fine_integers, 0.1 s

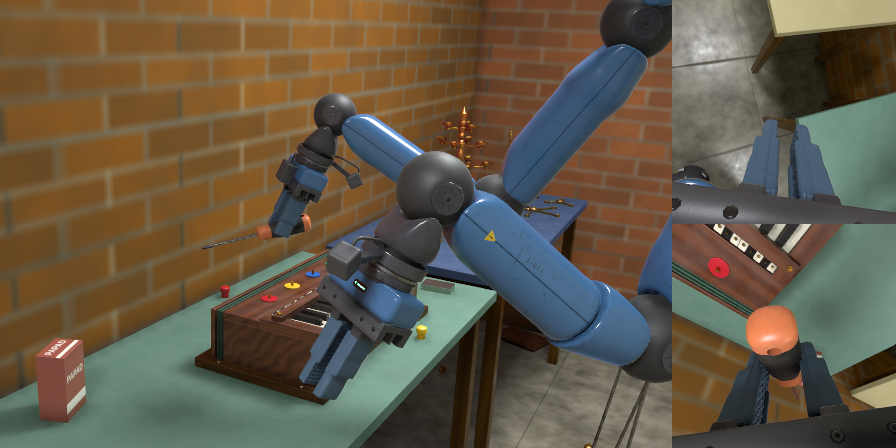R 644 -310 310, 41 1 -91, -31 94 -13, 31. L 576 305 322, 46 8 -88, 58 -78 23, 15. Base. Camera 598 987 677, -4 -96 -27, -100 3 4
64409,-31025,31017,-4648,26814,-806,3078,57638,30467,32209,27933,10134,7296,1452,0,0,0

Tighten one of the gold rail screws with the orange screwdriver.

64351,-31024,30979,-6219,26517,-1877,0,57621,30477,32214,27929,10133,7301,1452,-2,11,1
